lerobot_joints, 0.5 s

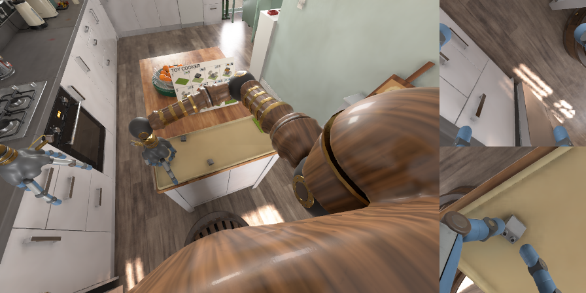R joints 15 77 -102 105 -106 82 -6, 536 96 51, 0 0 -100, 16 -99 0, 36, tips 0 -28 179, 144 0 159, 0 28 179, -146 0 157. L joints 75 106 -112 110 99 -64 120, 579 504 162, 0 0 -100, 0 -100 0, 195, tips 0 110 179, 110 0 179, 0 -110 179, -110 0 179. Torso joints 435. Camera 100 -25 764, 48 -22 -85, -42 -91 0
{"right_j1.pos": 15.1, "right_j2.pos": 77.0, "right_j3.pos": -102.0, "right_j4.pos": 105.3, "right_j5.pos": -106.2, "right_j6.pos": 82.0, "right_j7.pos": -6.4, "right_grip.pos": 19, "right_thumb_x.pos": 0.0, "right_thumb_y.pos": -28.1, "right_thumb_z.pos": 178.8, "right_index_x.pos": 144.0, "right_index_y.pos": 0.2, "right_index_z.pos": 159.5, "right_middle_x.pos": -0.1, "right_middle_y.pos": 27.7, "right_middle_z.pos": 178.7, "right_ring_x.pos": -146.2, "right_ring_y.pos": -0.1, "right_ring_z.pos": 157.4, "left_j1.pos": 75.2, "left_j2.pos": 106.1, "left_j3.pos": -112.0, "left_j4.pos": 110.0, "left_j5.pos": 98.6, "left_j6.pos": -64.3, "left_j7.pos": 119.7, "left_grip.pos": 100, "left_thumb_x.pos": 0.0, "left_thumb_y.pos": 109.7, "left_thumb_z.pos": 178.8, "left_index_x.pos": 109.7, "left_index_y.pos": 0.0, "left_index_z.pos": 178.8, "left_middle_x.pos": 0.0, "left_middle_y.pos": -109.7, "left_middle_z.pos": 178.9, "left_ring_x.pos": -109.8, "left_ring_y.pos": 0.0, "left_ring_z.pos": 178.8, "t1.pos": 434.7}

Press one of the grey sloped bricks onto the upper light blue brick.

{"right_j1.pos": 14.8, "right_j2.pos": 75.7, "right_j3.pos": -103.7, "right_j4.pos": 103.8, "right_j5.pos": -107.5, "right_j6.pos": 80.6, "right_j7.pos": -7.2, "right_grip.pos": 19, "right_thumb_x.pos": 0.0, "right_thumb_y.pos": -28.4, "right_thumb_z.pos": 178.4, "right_index_x.pos": 146.8, "right_index_y.pos": 0.2, "right_index_z.pos": 157.4, "right_middle_x.pos": -0.1, "right_middle_y.pos": 28.1, "right_middle_z.pos": 178.8, "right_ring_x.pos": -146.4, "right_ring_y.pos": -0.1, "right_ring_z.pos": 157.1, "left_j1.pos": 75.2, "left_j2.pos": 106.1, "left_j3.pos": -112.0, "left_j4.pos": 110.0, "left_j5.pos": 98.6, "left_j6.pos": -64.3, "left_j7.pos": 119.7, "left_grip.pos": 100, "left_thumb_x.pos": 0.0, "left_thumb_y.pos": 109.7, "left_thumb_z.pos": 178.8, "left_index_x.pos": 109.7, "left_index_y.pos": 0.0, "left_index_z.pos": 178.8, "left_middle_x.pos": 0.0, "left_middle_y.pos": -109.7, "left_middle_z.pos": 178.9, "left_ring_x.pos": -109.8, "left_ring_y.pos": 0.0, "left_ring_z.pos": 178.8, "t1.pos": 434.7}
